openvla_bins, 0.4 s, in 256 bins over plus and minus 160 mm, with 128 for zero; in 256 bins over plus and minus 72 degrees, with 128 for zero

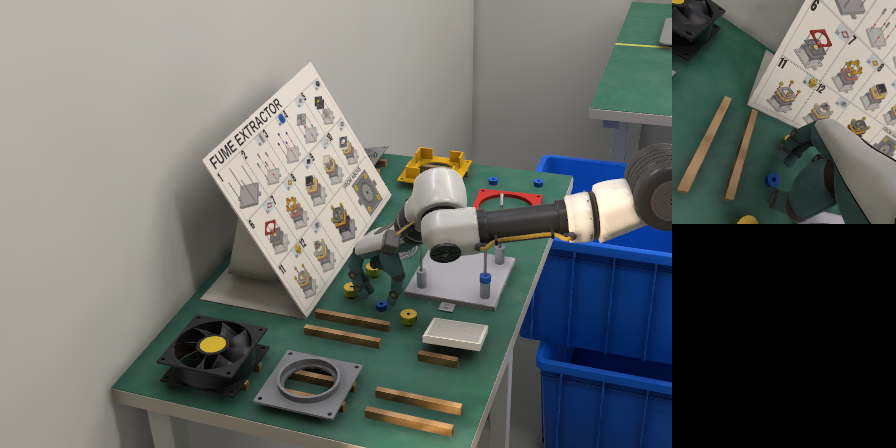R 68 110 1520, 6 86 50, -80 -26 54, 32, tips 15 23 124, 24 70 125, 6 70 125, -10 40 66, -21 39 59. Base. Camera 893, -6 -86 -50

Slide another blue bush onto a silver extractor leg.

128 128 129 128 128 128 83 128 128 128 128 128 128 128 128 128 128 128 128 128 128 128 128 128 128
